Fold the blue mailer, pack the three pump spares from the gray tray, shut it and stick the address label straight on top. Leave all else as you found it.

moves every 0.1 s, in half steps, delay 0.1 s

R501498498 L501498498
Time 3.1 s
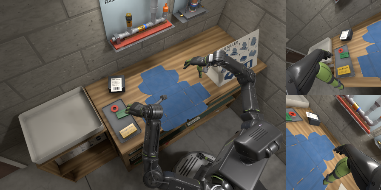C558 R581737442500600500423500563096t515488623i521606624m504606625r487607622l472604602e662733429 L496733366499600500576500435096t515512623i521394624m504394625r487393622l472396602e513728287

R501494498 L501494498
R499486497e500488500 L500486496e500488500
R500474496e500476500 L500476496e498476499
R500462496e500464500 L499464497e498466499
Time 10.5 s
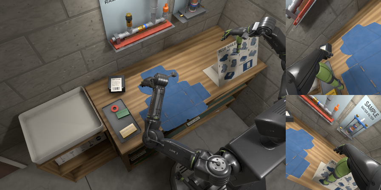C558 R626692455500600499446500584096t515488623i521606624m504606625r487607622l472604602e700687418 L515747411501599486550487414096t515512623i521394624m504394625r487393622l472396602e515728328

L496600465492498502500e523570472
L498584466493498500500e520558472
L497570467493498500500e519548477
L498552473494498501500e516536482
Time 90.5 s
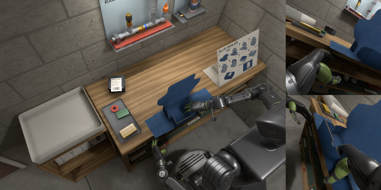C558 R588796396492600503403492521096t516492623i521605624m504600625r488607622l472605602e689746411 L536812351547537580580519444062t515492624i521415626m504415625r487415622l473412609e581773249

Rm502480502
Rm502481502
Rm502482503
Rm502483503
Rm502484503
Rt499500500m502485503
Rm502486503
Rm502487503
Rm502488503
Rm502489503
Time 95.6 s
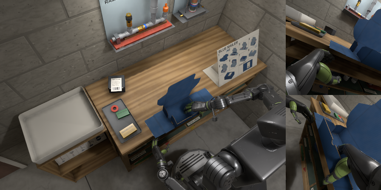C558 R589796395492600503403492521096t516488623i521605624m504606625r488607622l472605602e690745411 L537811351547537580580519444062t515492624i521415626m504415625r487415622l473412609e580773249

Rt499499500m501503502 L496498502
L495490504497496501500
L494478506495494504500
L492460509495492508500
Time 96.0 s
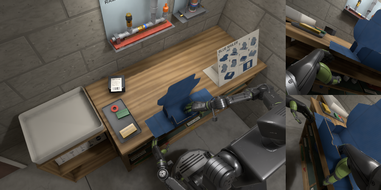C558 R589796395492600503403492521096t515487623i521605624m504606625r488607622l472605602e690745411 L537810351546538580581519444062t515492624i521415626m504415625r487415622l473412609e580773248

Rt501501500m502504501 L491448511493492515500
L491442514493496522500e467474463
L491444514495504527500i501499500e453474466
L493452515495514530500e450480478
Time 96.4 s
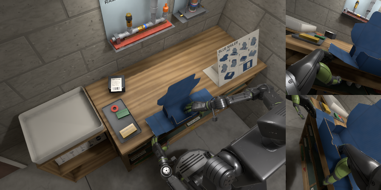C558 R590796395493600503403492521096t515488623i521605624m504608625r488607622l472605602e690745411 L535800353537546580581526447061t515492624i520415626m504415625r487415622l473412609e576768242

Rm501501502 L493458515497520531500e451484488
Rt499500500m501500502 L495462516498524529500
Rm501499502 L494468517497526527500
Rm501498502 L494470517497528527500i500499499
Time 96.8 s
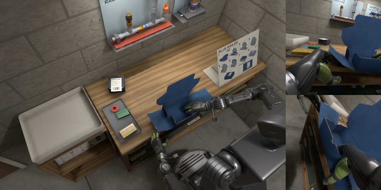C558 R589797395493600503403492521096t516488623i521605624m504609625r488607622l472605602e690745411 L534791355536557574566541437062t515492624i521415626m504415625r487415622l473412609e565764239

Rm501498503 L495470516497528527500
Rm502497503 L497470517497528527500
L497474519498530525500i500498500
Rm502496503 L499476521499532523500
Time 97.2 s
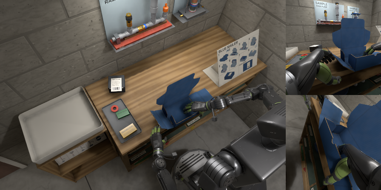C558 R589796395493600503403492521096t515488623i521605624m504609625r488607622l472605602e690745411 L534785358538566565542551425062t515492624i521415625m504415625r487415622l473412609e554762241

L498478522499530523500
Rt501500500m502495503 L501478522499530523500
L502478523501532522500
Rm502495503 L503480525502532520500
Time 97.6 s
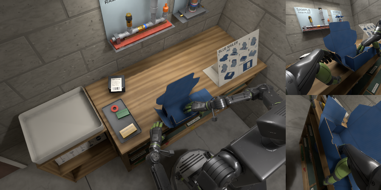C558 R589796395492600503403492521096t515488623i521605624m504609625r488607622l472605602e690745411 L534780362539573556513556418062t515492624i521415625m504415625r487415622l473412609e543761246

Rt500501500m502494503 L505482527502532520500
Rt500502500 L506482528504534519500i501499501
L508484529505534518500
Rt500503500m502493502 L508484529505534518500
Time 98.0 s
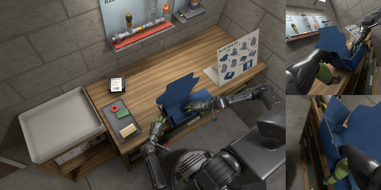C558 R589796395492600503403492521096t516489623i521605624m504608625r488607622l472605602e690745411 L535776367540578548484557420062t515492624i521415625m504415625r487415622l473412609e533760256

Rt500504501m502493503 L511486528505534518500
L512488529508534514500i500498500
Rm502493503 L515492528510534514500
Rm502492503 L517494530510532514500
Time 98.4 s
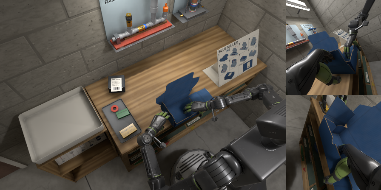C558 R589796395492600503403492521096t516492623i521605624m504608625r488607622l472605602e690745411 L538773372542581541457557430062t515492624i521415626m504415625r487415622l473412609e527760268

L521496530506530513500i500497499
L526496530497528517500
Rt499500500 L529498533489524521500
Rm501492503 L532502532482520524500
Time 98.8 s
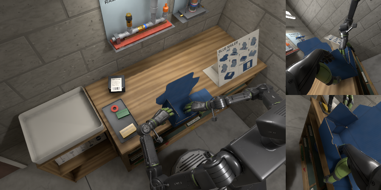C558 R589796395492600503403492521096t516493624i521605624m504608625r488607622l472605602e690745411 L543772378541585534435553445062t515492624i521415625m504415625r487415622l473412609e524760281

Rm501491503 L533508530480516528500t500499500i500497500
L531514526479512529500
L530522524479510529500t500498500i500501500m500501500r500503500l500503500
Rm502491504 L523530519482506529500t500490500i500506500m500502500
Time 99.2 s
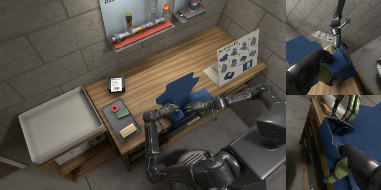C558 R589796395492600503403492521096t515493624i521605624m504607625r488607622l472605602e690745411 L549774383526595517420531449061t515492624i521416625m504416625r487415622l473412609e520756295

L519532515485502524500t501482499i500511500m500504500r500504500l500504500
Rt501500500 L511528509490500515500t502474496i500515499m500506499
L506520506495500508500t500504500i500498500m500500501
Rm502490503 L503512502t499507500
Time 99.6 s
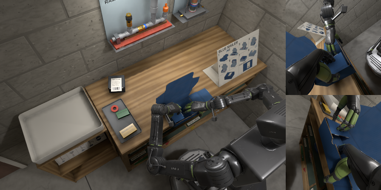C558 R589796395492600503403492521096t515493624i521605624m504607625r488607622l472605602e690745411 L553780386509599505415511449043t516481624i521424625m504421625r488418622l473417610e520754303

Rt500498500 Lt499509501i500493501
Rt499496500 Li500497500
Rt499495499 Lt500501500m500497501
Rm501490503 L497504501i500501500
